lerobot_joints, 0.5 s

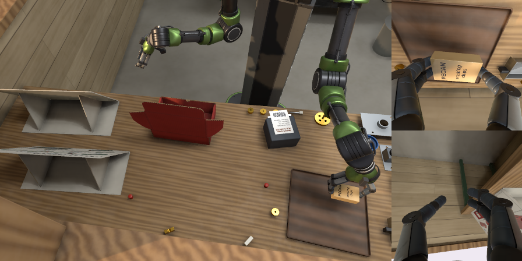R joints 39 -10 120 -48 -91 -66, 328 -564 83, 31 -50 -81, 86 51 1, 39, tips 0 -29 146, 12 28 147, -12 28 146. L joints 17 24 90 -38 -94 -103, 609 449 110, 21 3 -98, -16 99 0, 77, tips 0 46 145, 12 -48 147, -12 -48 147. Torso joints 677. Base. Camera 1082 138 1057, -44 -25 -86, -42 91 -4
{"right_j1.pos": 39.5, "right_j2.pos": -9.7, "right_j3.pos": 119.9, "right_j4.pos": -48.5, "right_j5.pos": -91.3, "right_j6.pos": -66.2, "right_grip.pos": 31, "right_thumb_x.pos": 0.0, "right_thumb_y.pos": -28.7, "right_thumb_z.pos": 145.5, "right_index_x.pos": 11.5, "right_index_y.pos": 27.8, "right_index_z.pos": 146.7, "right_middle_x.pos": -11.5, "right_middle_y.pos": 27.6, "right_middle_z.pos": 146.5, "left_j1.pos": 17.0, "left_j2.pos": 23.6, "left_j3.pos": 89.5, "left_j4.pos": -38.0, "left_j5.pos": -93.9, "left_j6.pos": -102.6, "left_grip.pos": 61, "left_thumb_x.pos": 0.0, "left_thumb_y.pos": 45.7, "left_thumb_z.pos": 144.8, "left_index_x.pos": 11.5, "left_index_y.pos": -48.4, "left_index_z.pos": 146.6, "left_middle_x.pos": -11.5, "left_middle_y.pos": -48.3, "left_middle_z.pos": 146.5, "t1.pos": 677.1, "forward.pos": 0.0, "left.pos": 0.0, "turn_left.pos": 0.0}

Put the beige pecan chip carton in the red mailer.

{"right_j1.pos": 39.5, "right_j2.pos": -9.7, "right_j3.pos": 119.9, "right_j4.pos": -48.5, "right_j5.pos": -91.3, "right_j6.pos": -66.2, "right_grip.pos": 31, "right_thumb_x.pos": 0.0, "right_thumb_y.pos": -28.6, "right_thumb_z.pos": 145.5, "right_index_x.pos": 11.5, "right_index_y.pos": 28.0, "right_index_z.pos": 146.6, "right_middle_x.pos": -11.5, "right_middle_y.pos": 27.6, "right_middle_z.pos": 146.4, "left_j1.pos": 4.4, "left_j2.pos": 13.7, "left_j3.pos": 105.6, "left_j4.pos": -37.7, "left_j5.pos": -97.8, "left_j6.pos": -108.0, "left_grip.pos": 49, "left_thumb_x.pos": 0.0, "left_thumb_y.pos": 18.6, "left_thumb_z.pos": 140.8, "left_index_x.pos": 11.5, "left_index_y.pos": -25.1, "left_index_z.pos": 144.5, "left_middle_x.pos": -11.5, "left_middle_y.pos": -24.8, "left_middle_z.pos": 144.5, "t1.pos": 677.2, "forward.pos": 0.0, "left.pos": -0.1, "turn_left.pos": 0.0}
